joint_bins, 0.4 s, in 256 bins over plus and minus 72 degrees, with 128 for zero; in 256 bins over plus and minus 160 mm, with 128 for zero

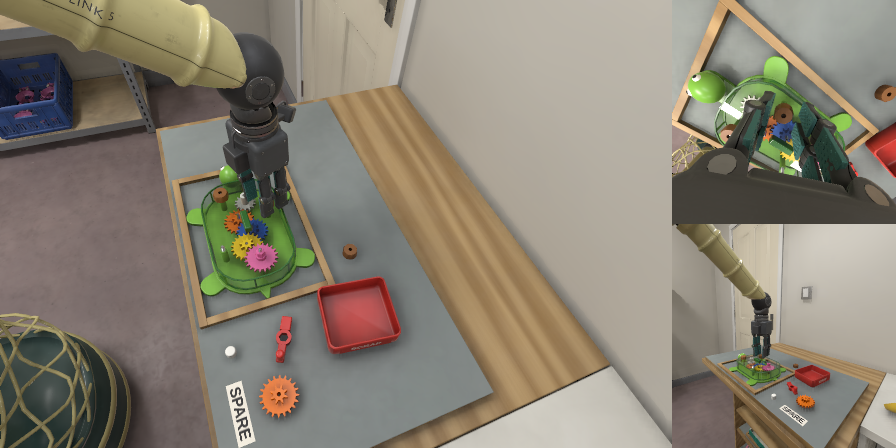R joints 146 -8 0 94 8 -52 166, 792 -146 84, 1 0 -100, 24 -97 0, 35. Torso joints 462. Camera 668 -559 594, 32 49 -81, 88 -48 6

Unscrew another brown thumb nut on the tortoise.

128 128 128 128 129 129 128 79 128
